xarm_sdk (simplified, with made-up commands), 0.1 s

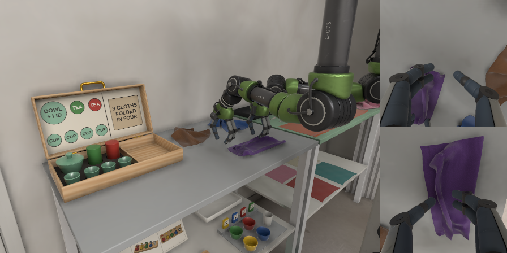R 435 -22 903, 0 0 -100, -100 2 0, 31, tips 0 -24 145, 12 24 146, -12 24 146. L 465 171 918, 0 0 -100, 99 15 0, 37, tips 0 28 146, 12 -26 147, -12 -26 147. Base. Camera -204 841 1290, 76 -57 -32, -60 -80 -1
right.set_servo_cartesian([435.4, -21.7, 902.5, -179.8, -0.2, -91.3])
right.set_gripper_position(211)
right.move_thumb(0.0, -24.4, 145.2)
right.move_index(11.5, 23.9, 146.5)
right.move_middle(-11.5, 24.0, 146.4)
left.set_servo_cartesian([465.0, 171.1, 918.0, 179.8, 0.2, 98.8])
left.set_gripper_position(249)
left.move_thumb(0.0, 27.7, 145.7)
left.move_index(11.5, -26.2, 147.0)
left.move_middle(-11.5, -26.4, 146.8)
base.move(0.0, 0.0, 0.0)

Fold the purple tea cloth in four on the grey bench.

right.set_servo_cartesian([435.1, -21.3, 895.4, -180.6, -0.1, -91.3])
right.set_gripper_position(214)
right.move_thumb(0.0, -25.4, 144.8)
right.move_index(11.5, 24.0, 146.4)
right.move_middle(-11.5, 24.1, 146.3)
left.set_gripper_position(250)
left.move_thumb(0.0, 28.0, 145.8)
left.move_index(11.5, -25.9, 146.6)
left.move_middle(-11.5, -26.2, 146.5)
base.move(0.0, -0.1, 0.0)
